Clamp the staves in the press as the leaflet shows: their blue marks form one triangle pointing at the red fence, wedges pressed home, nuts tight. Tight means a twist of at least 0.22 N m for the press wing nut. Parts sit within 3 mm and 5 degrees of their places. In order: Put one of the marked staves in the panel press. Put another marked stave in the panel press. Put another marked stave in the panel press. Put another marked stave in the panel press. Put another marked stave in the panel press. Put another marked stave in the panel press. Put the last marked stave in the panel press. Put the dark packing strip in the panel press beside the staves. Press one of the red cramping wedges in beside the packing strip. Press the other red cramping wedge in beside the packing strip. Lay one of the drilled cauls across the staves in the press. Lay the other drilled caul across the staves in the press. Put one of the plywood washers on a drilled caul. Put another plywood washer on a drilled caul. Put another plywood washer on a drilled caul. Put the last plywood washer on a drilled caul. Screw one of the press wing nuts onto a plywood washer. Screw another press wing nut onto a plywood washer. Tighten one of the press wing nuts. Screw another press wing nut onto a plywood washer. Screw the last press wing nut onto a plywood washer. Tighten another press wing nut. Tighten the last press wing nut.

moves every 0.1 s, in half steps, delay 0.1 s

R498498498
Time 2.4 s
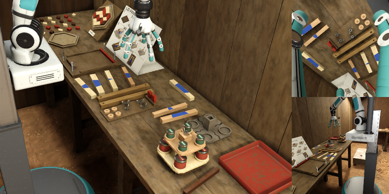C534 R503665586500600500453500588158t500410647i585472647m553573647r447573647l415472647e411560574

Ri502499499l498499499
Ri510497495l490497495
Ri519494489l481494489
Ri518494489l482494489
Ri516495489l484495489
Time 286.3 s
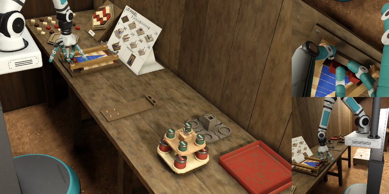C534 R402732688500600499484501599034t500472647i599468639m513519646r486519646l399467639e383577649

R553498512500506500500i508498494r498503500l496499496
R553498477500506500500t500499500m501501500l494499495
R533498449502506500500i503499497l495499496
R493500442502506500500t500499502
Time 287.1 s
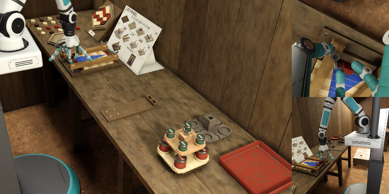C534 R405732685500600500495500600045t500468647i610464631m517524647r482524646l387464629e385577647

R524500550500506500500t500503500i502499498
R551498523500508500500
R561498490502506500500t500505499
R542500455502506500500
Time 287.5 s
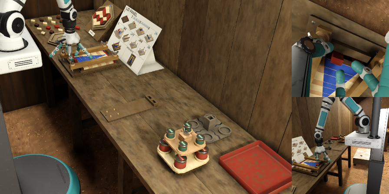C534 R407732693500600499500501600045t500468647i613464629m517524647r482524646l387464629e386580650

R509500441500506500500t500501500
R468500451500506500500t500498501
R445498478500506500500t500497501
R451498518500506500500t500497501
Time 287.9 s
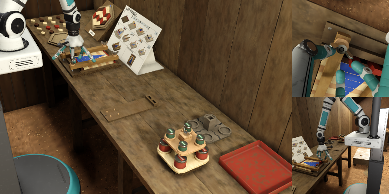C534 R410733685500600500505500600042t500473646i613463629m517524647r482524646l387464629e388578647

R472500546500508500500t500497500
R512500551500508500500
R544500536500506500500t500502499
R557498501502506500500t500504499
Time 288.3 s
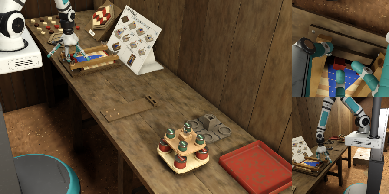C534 R404733691500600499510501599046t500466648i613463629m517524647r482524646l387464629e385579650

R555498467502506500500
R522498445502506500500t500502499
R483500442500506500500t500499500
R451500469500506500500
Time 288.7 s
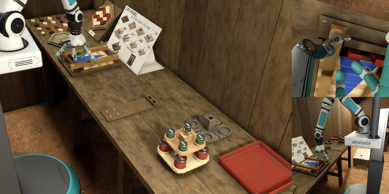C534 R413733688500600500515500599042t500473646i613463629m517524647r482524646l387464629e389579648

R442500503500506500500t500497502
R464500536500508500500t500497502
R498498553500508500500t500498501
R535498542500506500500
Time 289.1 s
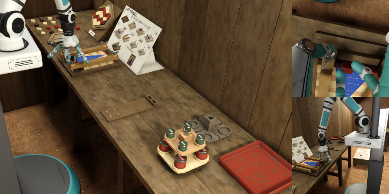C534 R404733687500600500520500598045t500468647i613463629m517524647r482524646l387464629e385578649

R556498516502506500500t500503499
R553498477t500504498
R534498446
R499498443
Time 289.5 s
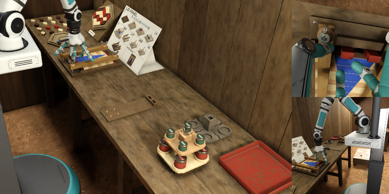C534 R413733692500600500525500597044t500470647i613463629m517524647r482524646l387464629e389580650

R471500457500500500500t500498501
R461500477
R464498495t500497502
R475498507
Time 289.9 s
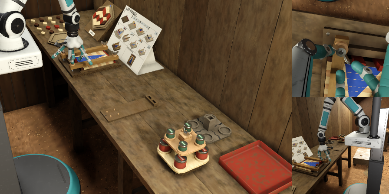C534 R410733683500600500525500597043t500472646i613463629m517524647r482524646l387464629e388578647

R482498510t500498501
R491500506t500499500
hold
R500498500
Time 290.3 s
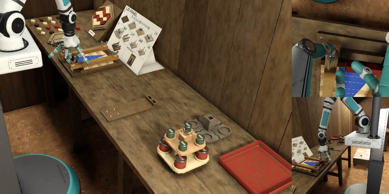C534 R406733685500600500525500597045t500468647i613463629m517524647r482524646l387464629e386578648

hold
R499498496m499498500r501499500
R499500486500496500500t500502499m497496500r503496500
R500500478500494500500m497496500r505494500
R500500480500492500500m497496500
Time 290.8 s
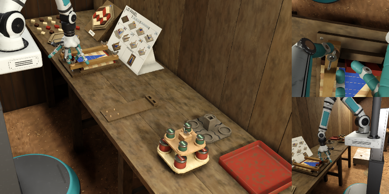C534 R406733684500600500524500597043t500469647i613463629m516523647r483523646l387464629e386577647

R500500490500492500500m497496500r503496500
R499498496500492500500m497496500r503496500
R501498496500494500500t500504499i499500501m498498499r501498499
Rt500501500i499500500m499499500r500499500
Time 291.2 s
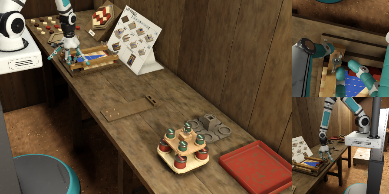C534 R406734682500600500518500598034t500470646i613463629m513518647r487518647l387464629e386577647

Rt500504500m499499500r500499500
Rt500506501
R500498498500504500500t500504500r501499500
R500498500500528500500t500505500
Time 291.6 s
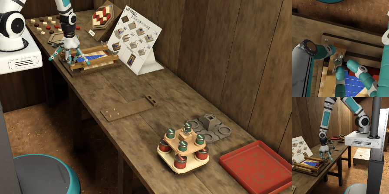C534 R406733682500600500517500599027t500475647i609464633m512516647r488516646l387464629e387577647

R502498500502558500500t500502499i504499496m499498499r501499499
R502498500502580500500t500506497i503499498m496495497r503495497l502500501
R504498499500592500500t500502500i505499496m500499500r500500501l500500499
R504498499500598500500t500502499i504499496m499499499r500498499l500500499
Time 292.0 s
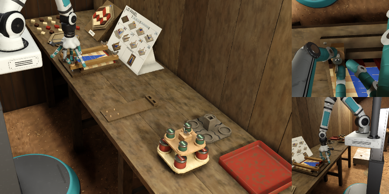C534 R407733682500600500552500586023t500478646i609465633m510515646r490516646l388464630e387577647

R504498499500600500500t500506497i499500500m498497498r502495497l503501503
R504498499500600500500t500511494i495502504m495493495r504491495
R504498497500600500500t500510495i494502505m496494496r504492496l506502505
R506498497502600500500i495502504m497496498l506502505
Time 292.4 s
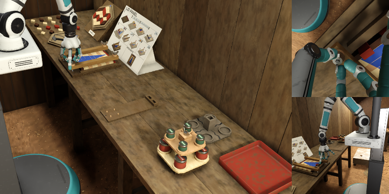C534 R407734683500600500596500529016t500481645i607465635m508511643r492514644l390464632e387578647

R506498497502602500500i497501502l506502505
R506496497500602500500l506502504
R505496495500600500500t500507497m499500500l506502504
R503498495500600500500t500506497i502499499r500496498l506502504
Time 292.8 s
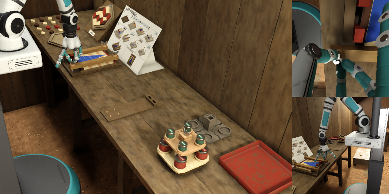C534 R408734682500600500590500456012t500482644i598468641m506507642r494512644l397467637e388578647

R503498495502598500500t500505498m500501501r499496499l507502504
R503498495502584498500m500502501r498497499l507502504
R503498495500566498500t500504498r498497500l506502503
R504498497500538500500t500503498m500503501r497497500l506502503
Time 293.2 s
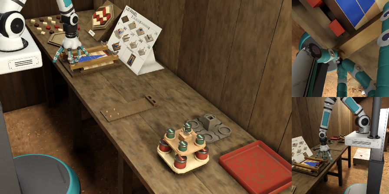C534 R408734681500600500541500409013t500481645i599468640m507508643r495514644l405469642e388577646

Rm500503501r496497500l504501502
Rt500503499r495497500l501500501
Rl499500499
R504498499500496500500i501500499r497498500
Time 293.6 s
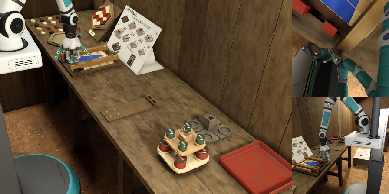C534 R408734681500600500526500403015t500480645i600468640m509509644r496514644l410471645e388577646

R504498499500474500500t500502499i504499497m500503501r496500501l494498496
R504494501500454500500t500499500i507498494m502506502r495502502l484495491
R504476501500458500500t500498501i509497493m504507503r493504503l485495491
R509456504502468500500t500498501i509497492r494503502l488496491
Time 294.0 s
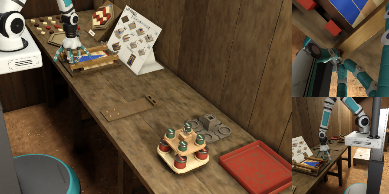C534 R409733681499600500546500411019t500480646i604466637m509513645r492515645l399467639e388576645

R526450517502456500500i507498494l491497493
R547458532500436498500l493498494
R561476539500422498500i504499496
R563488541500416500500
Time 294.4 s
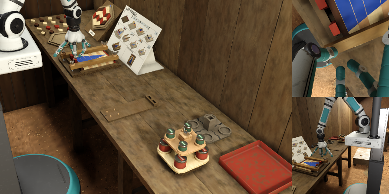C534 R415724685500600500571500430026t500479646i610465632m512517647r488518647l389464631e387574641

R565494538500412500500
R562496537500410500500
R560498535500408500500
R560498535500408500500
